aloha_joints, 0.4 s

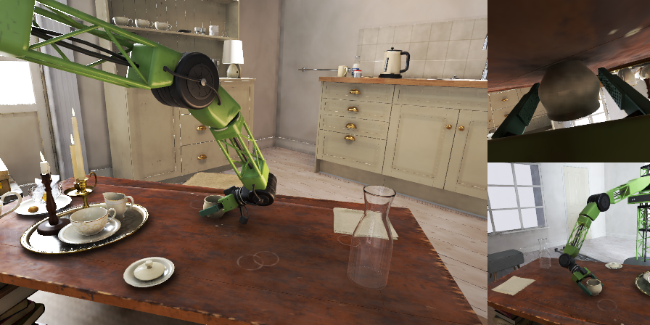R joints -2 100 45 64 72 37, 988 238 451, -19 84 -50, -97 -22 0, 104. Torso joints 707. Base. Camera 298 -599 944, 68 67 -28, 70 -71 2
[-0.035, 1.746, 0.779, 1.109, 1.250, 0.639, 1.00, 0.707, 0.000, 0.000, 0.000]

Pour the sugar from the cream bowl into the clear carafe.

[-0.035, 1.746, 0.779, 1.109, 1.250, 0.639, 0.51, 0.707, 0.000, 0.000, 0.000]
